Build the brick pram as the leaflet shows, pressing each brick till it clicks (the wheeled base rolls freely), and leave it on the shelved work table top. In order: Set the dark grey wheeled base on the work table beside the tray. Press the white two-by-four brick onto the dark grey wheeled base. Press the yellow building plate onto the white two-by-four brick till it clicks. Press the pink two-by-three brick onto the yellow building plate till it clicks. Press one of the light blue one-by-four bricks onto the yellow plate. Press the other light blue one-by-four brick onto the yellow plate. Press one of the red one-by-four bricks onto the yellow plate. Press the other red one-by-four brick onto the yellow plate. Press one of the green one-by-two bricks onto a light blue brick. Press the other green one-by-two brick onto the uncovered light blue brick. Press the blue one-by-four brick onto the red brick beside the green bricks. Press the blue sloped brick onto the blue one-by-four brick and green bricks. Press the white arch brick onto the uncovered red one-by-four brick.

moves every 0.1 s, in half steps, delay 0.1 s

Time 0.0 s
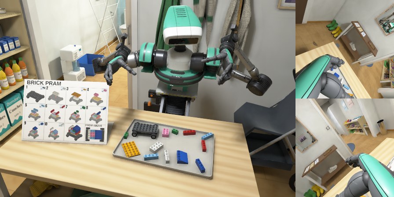C529 R473601481552535422416504446096t515488623i521606624m504606625r487607622l472604602e426630590 L570589475415530456447459574096t515512623i521394624m504394625r487393622l472396602e652628524

hold
R500492503 L500492503
R500478503e501486501 L502478504e487494497
R502460504e504468504 L502462504e482484500
R500446506497500500500e507454507 L500448506497500500500e480470504
R502444504e509454502 L502442504e479464500
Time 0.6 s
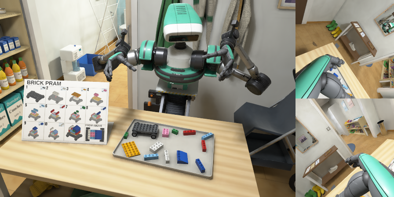C529 R473594481552534421416503446096t515488623i521606624m504606625r487607622l472604602e427624590 L571582476415530456447459574096t515512623i521394624m504394625r487393622l472396602e649624524

R501448501e508456499 L501446501e479464500
R499452499e507454501 L500452497e483464504
R500458497e507456504 L498458496e486466506
R499458499e506454505 L499458499e486466506
R500458500e506456505 L500458500e485466505
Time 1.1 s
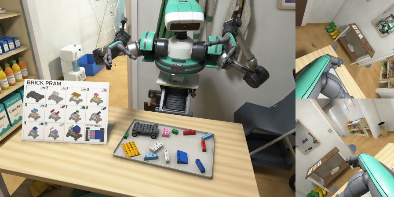C529 R473582481552534422416503446096t515488623i521606624m504606625r487607622l472604602e429615590 L571570476415530456447460575096t515512623i521394624m504394625r487393622l472396602e645617524

R500460500e506458502 L500460500501500501500e483470504
R500466497e506460502 L500466497e480476504
R498478496503500500500e503464508 L498476496e481484507
R498492496e503478505 L498492496e480498504
Le486506501
